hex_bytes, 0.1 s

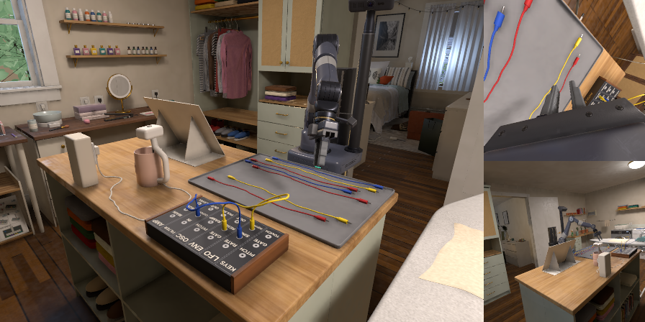R 239 321 870, -15 90 -41, 15 -39 -91, 23. Base. Camera 470, 0 34 94, 100 1 0

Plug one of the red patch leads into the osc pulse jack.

9277D37E081C91996BCB6800800800
